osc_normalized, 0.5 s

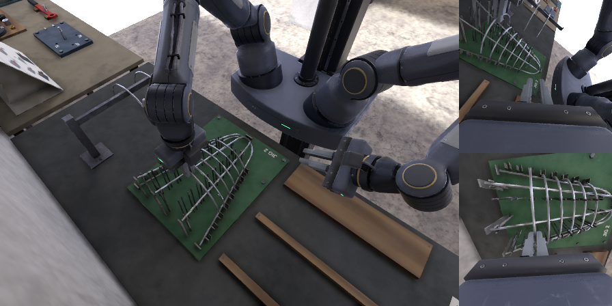R 545 -6 153, 0 0 -100, -100 0 0, 4. L 358 210 211, -7 -86 -51, -87 -20 45, 13. Base. Camera 720 299 684, -43 -40 -81, -66 75 -1

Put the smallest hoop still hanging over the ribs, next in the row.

[0.000, -0.002, -0.152, 0.015, -0.013, 0.000, 1.00, 0.000, 0.000, 0.000, 0.000, 0.000, 0.000, 0.76, 0.000, 0.000, 0.000]
